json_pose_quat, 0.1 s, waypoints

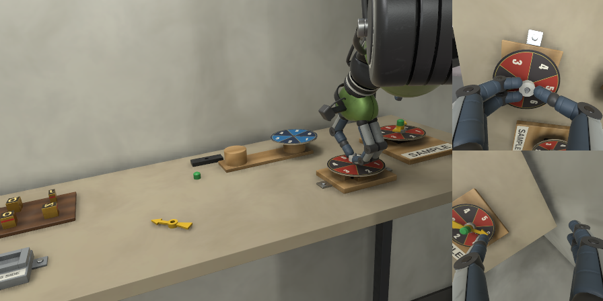R 622 -187 124, 22 0 -98, 89 -40 20, 126, tips 0 -75 146, 12 74 147, -12 74 147. L 404 67 39, 0 -1 -100, 99 11 0, 15, tips 0 17 129, 12 -16 131, -12 -14 131. Camera -224 502 352, 90 -25 -35, -30 -95 -9
{"right": {"position": [0.622, -0.187, 0.124], "rotation": [0.059, 0.833, 0.543, 0.092], "gripper": 0.126, "thumb": [0.000, -0.075, 0.146], "index": [0.012, 0.074, 0.147], "middle": [-0.012, 0.074, 0.147]}, "left": {"position": [0.404, 0.067, 0.039], "rotation": [0.004, 0.667, 0.745, -0.001], "gripper": 0.015, "thumb": [0.000, 0.017, 0.129], "index": [0.012, -0.016, 0.131], "middle": [-0.012, -0.014, 0.131]}}

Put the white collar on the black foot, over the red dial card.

{"right": {"position": [0.623, -0.186, 0.123], "rotation": [0.058, 0.831, 0.545, 0.091]}, "left": {"position": [0.404, 0.066, 0.031], "rotation": [0.004, 0.664, 0.748, 0.004], "gripper": 0.001, "thumb": [0.000, 0.014, 0.128], "index": [0.012, -0.013, 0.130], "middle": [-0.012, -0.012, 0.130]}}
